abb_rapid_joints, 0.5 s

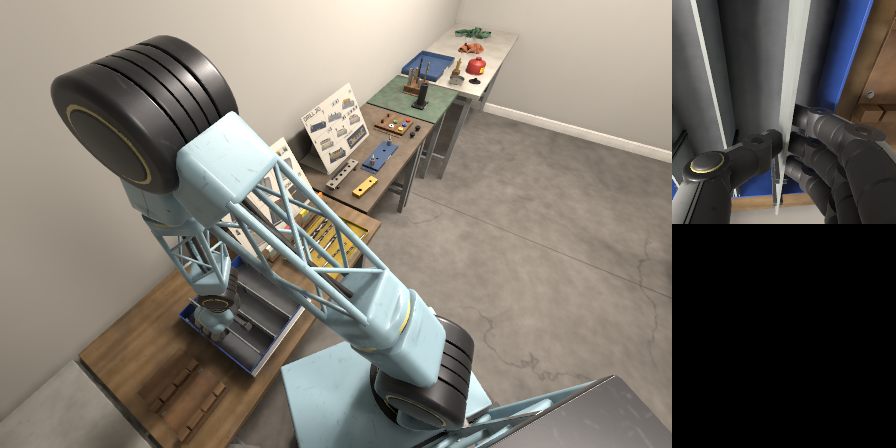R joints -44 39 0 132 -29 -10 -54, 428 396 80, 15 26 -95, -61 78 12, 0, tips 0 -11 175, 30 9 178, 0 9 177, -30 8 178. Torso joints 596. Camera 11 177 942, 59 -23 -78, -36 -93 0
MoveAbsJ [-44.4,39.5,0.2,132.3,-28.6,-9.8,-53.6], vmax, fine, tool0;
g_MoveTo 0.0;
Set_thumb [0.0,-11.5,175.3];
Set_index [30.3,8.6,177.7];
Set_middle [0.0,8.7,177.2];
Set_ring [-30.3,8.5,178.0];
Set_torso [596.2];

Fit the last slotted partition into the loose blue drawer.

MoveAbsJ [-45.2,40.4,-0.6,132.2,-28.1,-10.8,-53.8], vmax, fine, tool0;
Set_thumb [0.0,13.4,161.4];
Set_index [30.3,-4.5,172.0];
Set_middle [0.0,-3.3,171.7];
Set_ring [-30.3,-6.3,171.3];
